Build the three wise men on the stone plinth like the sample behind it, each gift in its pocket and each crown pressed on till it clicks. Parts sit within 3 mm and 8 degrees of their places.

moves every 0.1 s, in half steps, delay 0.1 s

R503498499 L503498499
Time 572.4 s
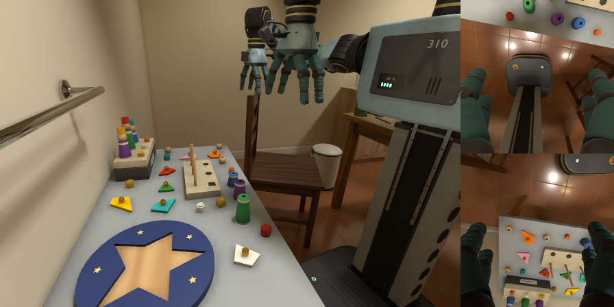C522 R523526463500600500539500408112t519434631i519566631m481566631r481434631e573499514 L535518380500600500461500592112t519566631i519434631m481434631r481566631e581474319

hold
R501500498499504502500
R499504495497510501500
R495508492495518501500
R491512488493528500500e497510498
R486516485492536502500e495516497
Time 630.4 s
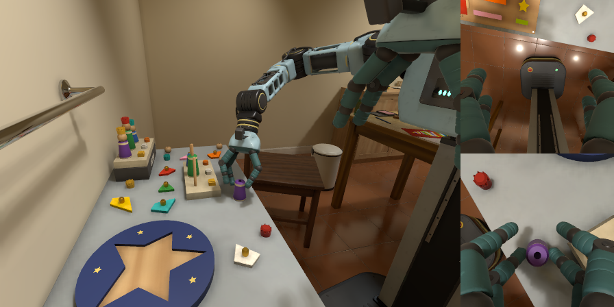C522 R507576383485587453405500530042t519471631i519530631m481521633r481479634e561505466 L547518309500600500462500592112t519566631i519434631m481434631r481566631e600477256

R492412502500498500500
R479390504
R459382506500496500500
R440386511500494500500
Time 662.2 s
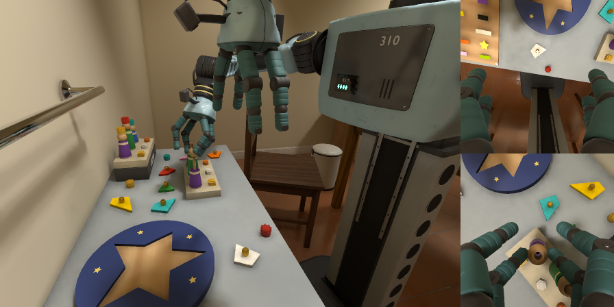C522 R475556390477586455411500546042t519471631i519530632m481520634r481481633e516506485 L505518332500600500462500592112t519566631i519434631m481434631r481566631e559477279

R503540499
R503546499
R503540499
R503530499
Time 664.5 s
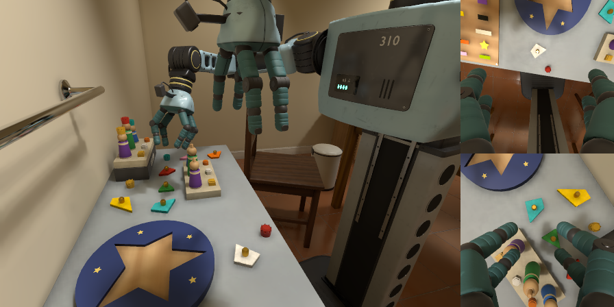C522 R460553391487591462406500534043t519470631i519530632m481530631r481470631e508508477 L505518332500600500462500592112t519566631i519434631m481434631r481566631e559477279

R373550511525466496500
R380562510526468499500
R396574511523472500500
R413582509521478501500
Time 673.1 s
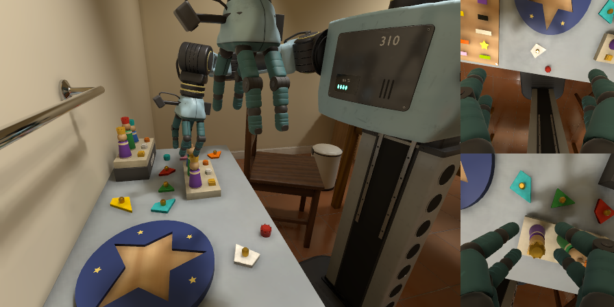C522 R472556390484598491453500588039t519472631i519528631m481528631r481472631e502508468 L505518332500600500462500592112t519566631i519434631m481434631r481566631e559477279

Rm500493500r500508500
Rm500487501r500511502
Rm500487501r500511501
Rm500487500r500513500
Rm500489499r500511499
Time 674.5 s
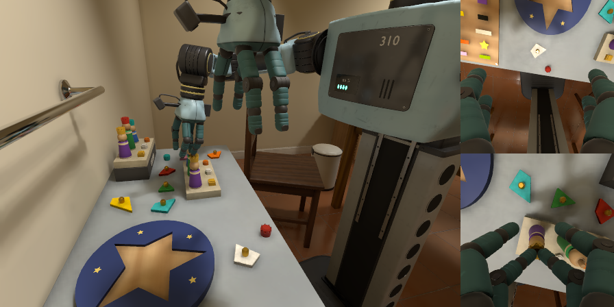C522 R472557390484598491453500588039t519472631i519528631m481508631r481492631e502509468 L505518332500600500462500592112t519566631i519434631m481434631r481566631e559477279

R503530499r500501500
hold
R502526501m500499501r500500501
R502518501m500498502r500500502
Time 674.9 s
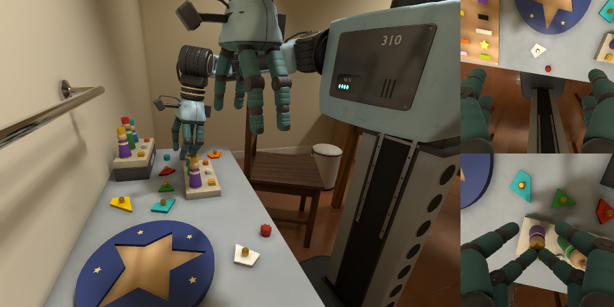C522 R472557390484598491452500588039t519472631i519528631m481509630r481492630e502509468 L506518332500600500462500592112t519566631i519434631m481434631r481566631e559477279

R502506501500500500500r500500503
R502498501
R502492501
R502492501m500500499r500499499
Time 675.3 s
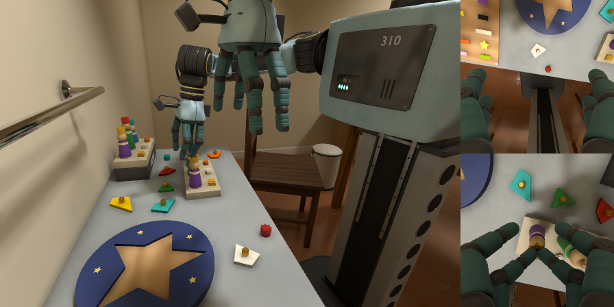C522 R472557390485599492452500588039t519472631i519528631m481508632r481492632e502509467 L505518332500600500462500592112t519566631i519434631m481434631r481566631e559477279

Rm500500497r500498497
Rm500500498r500499497
Rr500500499
Rm500500501
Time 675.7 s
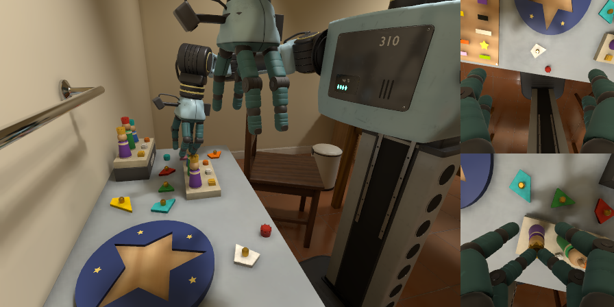C522 R472556390485598492452500588039t519472631i519528631m481508630r481491630e502509468 L505518332500600500462500592112t519566631i519434631m481434631r481566631e559477279

hold
Rt500503500i500497500m500517501r500484501
hold
Ri500498500
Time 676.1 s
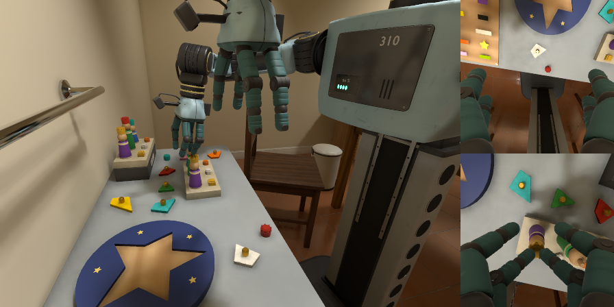C522 R472556390485598492452500588037t519473631i519527631m481514632r481486631e502509468 L505518332500600500462500592112t519566631i519434631m481434631r481566631e559477279

Rr500493500
hold
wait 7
R503506499
R503520499
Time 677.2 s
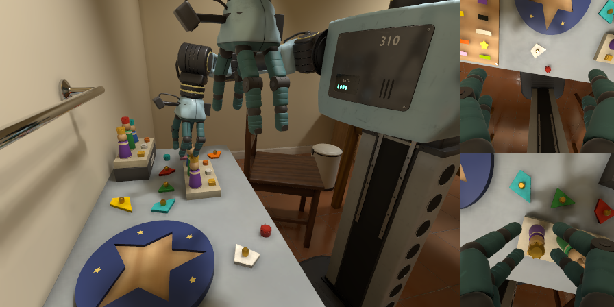C522 R472556390485598492452500588034t519475631i519525631m481525631r481475631e502509468 L505518332500600500462500592112t519566631i519434631m481434631r481566631e559477279

R502532501
R502536501
R502528501
hold
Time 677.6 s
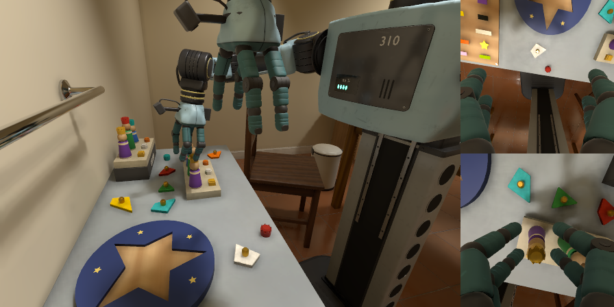C522 R472560390485598492452500588034t519475631i519525631m481525631r481475631e502510468 L505518332500600500462500592112t519566631i519434631m481434631r481566631e559477279

R503508499
R503502499
hold
hold
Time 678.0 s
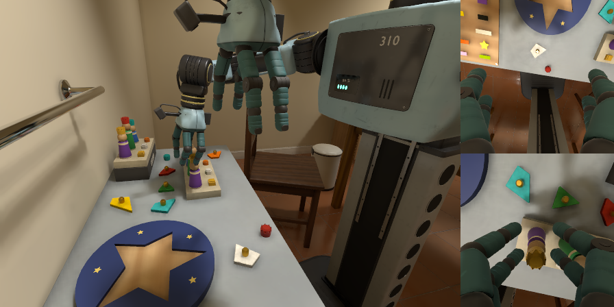C522 R472563390485598492452500588034t519475631i519525631m481525631r481475631e503511468 L505518332500600500462500592112t519566631i519434631m481434631r481566631e559477279

Rm500496500r500504500
Rm500497501r500503501
hold
Rm500497501r500503501
hold
Rm500497500r500503500
Rm500496500r500504500
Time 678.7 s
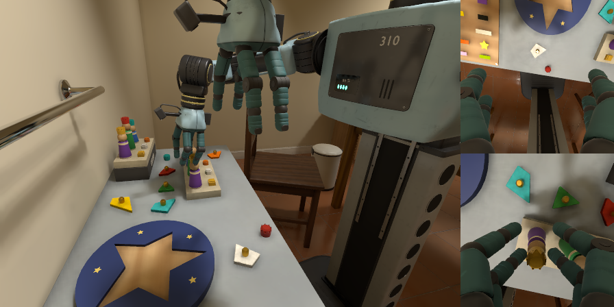C522 R472563390485598492452500588034t519475631i519525631m481521632r481479632e503511468 L505518332500600500462500592112t519566631i519434631m481434631r481566631e559477279

Rm500496500
Rm500496500
Rm500496500r500503500
Rm500495499
Rr500504500
hold
Rm500496499
R503496499
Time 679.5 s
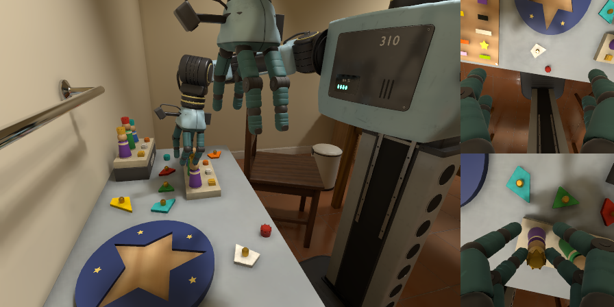C522 R472562390485598492452500588034t519475631i519525631m481517633r481481633e503511468 L505518332500600500462500592112t519566631i519434631m481434631r481566631e559477279

R502490501e497490498
R502488501
hold
R503492499
hold
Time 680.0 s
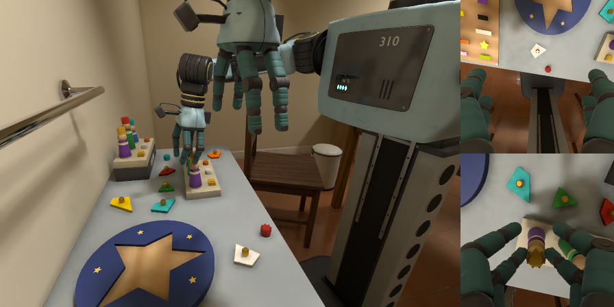C522 R472562390485598492452500588034t519475631i519525631m481517633r481480634e502510468 L505518332500600500462500592112t519566631i519434631m481434631r481566631e559477279

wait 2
Rm500498499r500502499
Rm500499500r500499500
Rt500498500i500502500m500502500r500498500
Rt500495500i500505500m500504500r500496500
Rt500494500i500506500m500512498r500490498
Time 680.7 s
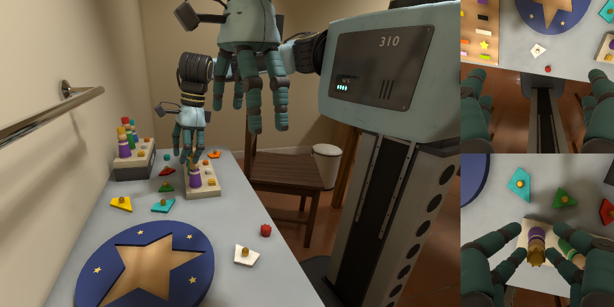C522 R472561390485598492452500588036t519474631i519526631m481518633r481479634e502510468 L505518332500600500462500592112t519566631i519434631m481434631r481566631e559477279

Rt500499500i500502500m500512498
Ri500499500m500508498r500495497
Rm500503499
Rr500501499
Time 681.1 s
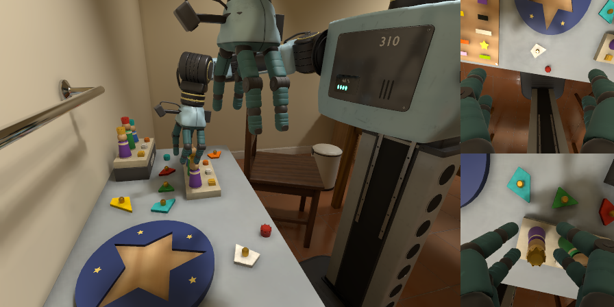C522 R472561390485598492452500588040t519472631i519529631m481529631r481471631e502510468 L505518332500600500462500592112t519566631i519434631m481434631r481566631e559477279

Rm500499500
R503486499r500501500
R503466499
R513450489499494502500
R531450474497486505500
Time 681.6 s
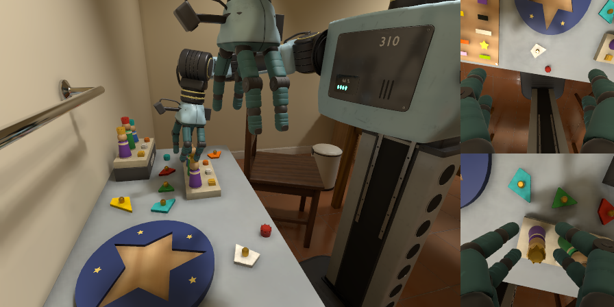C522 R472558390485598491452500588040t519472631i519528631m481528631r481472631e502509468 L505518332500600500462500592112t519566631i519434631m481434631r481566631e559477279

R555460454495474509500
R575476435493464512500
R587490424489456514500
R594500419487454513500
